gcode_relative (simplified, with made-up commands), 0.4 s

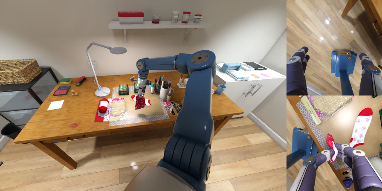R 474 -533 166, 1 11 -99, 35 -93 -9, 0, tips 0 -7 144, 12 8 146, -12 8 145. L 659 225 197, 0 0 -100, 0 -100 0, 126, tips 0 75 145, 12 -74 147, -12 -74 147. Camera 127 -68 678, 43 -61 -66, -81 -59 2

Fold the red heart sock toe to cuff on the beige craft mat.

T1 G91 G1 X2.4 Y40.3 Z-3.4 A4.8 B3.0 C-20.9 S0.2
